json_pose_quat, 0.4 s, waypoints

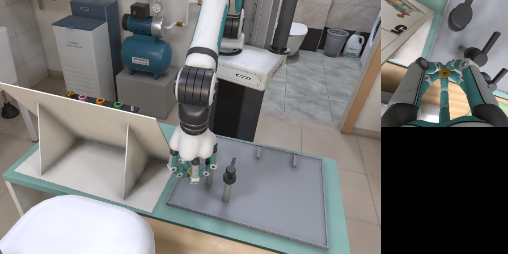R 656 201 102, -11 -4 -99, 29 95 -7, 22, tips 0 -18 145, 18 -6 146, 11 16 146, -11 16 145, -18 -6 145. Base. Camera 1134 447 634, -71 -38 -60, -50 86 5
{"arm": {"position": [0.656, 0.201, 0.102], "rotation": [0.049, -0.148, -0.987, 0.029], "gripper": 0.022, "thumb": [0.000, -0.018, 0.145], "index": [0.018, -0.006, 0.146], "middle": [0.011, 0.016, 0.146], "ring": [-0.011, 0.016, 0.145], "little": [-0.018, -0.006, 0.145]}, "base": [0.000, 0.000, 0.000]}

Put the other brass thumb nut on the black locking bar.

{"arm": {"position": [0.613, 0.181, 0.158], "rotation": [0.025, -0.023, -0.999, 0.011], "gripper": 0.007, "thumb": [0.000, -0.014, 0.143], "index": [0.011, -0.002, 0.142], "middle": [0.007, 0.008, 0.141], "ring": [-0.007, 0.010, 0.142], "little": [-0.010, -0.003, 0.141]}}
